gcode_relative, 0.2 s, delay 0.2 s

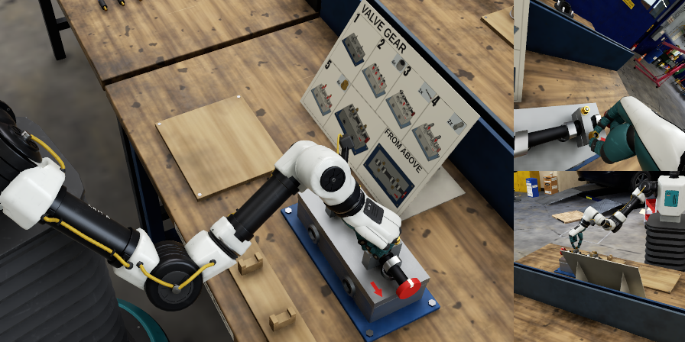R 504 -530 143, 0 -1 -100, 57 -82 1, 2, tips 16 34 124, 16 57 125, 7 45 62, -10 43 56, -22 42 51. Base. Camera -105 -947 1197, 40 50 -76, 78 -62 0

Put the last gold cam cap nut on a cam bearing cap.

G91 G1 X0.0 Y0.0 Z0.0 A0.1 B-0.1 C-8.1 S0.5
